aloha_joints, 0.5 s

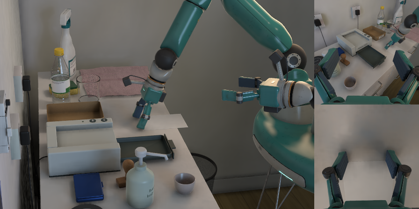R joints 20 33 114 108 -14 54, 516 -355 13, 36 -6 -93, -17 -99 0, 70. L joints 3 3 147 111 51 16, 428 63 297, 60 -79 -15, -80 -60 -2, 96. Torso joints 520. Camera 1052 1075 804, -35 -83 -43, -93 37 4
[0.059, 0.057, 2.559, 1.941, 0.886, 0.285, 1.00, 0.355, 0.577, 1.989, 1.882, -0.242, 0.939, 0.73, 0.520]

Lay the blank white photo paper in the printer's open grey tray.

[0.057, 0.057, 2.558, 1.941, 0.884, 0.286, 1.00, 0.357, 0.572, 2.011, 1.834, -0.240, 0.988, 0.73, 0.520]
